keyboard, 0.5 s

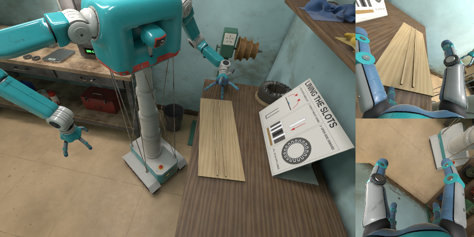R -467 687 509, -16 97 19, 93 21 -31, 126, tips 0 -73 123, 72 0 123, 0 72 123, -72 0 123. L 283 621 861, -22 26 -94, -31 -93 -19, 126, tips 0 72 123, 98 0 107, 0 -81 120, -98 0 106. Base. Camera 1605, 2 71 71, 100 -3 0

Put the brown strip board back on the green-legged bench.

L> d30 s44 q3 l1 middle 0 -1 0
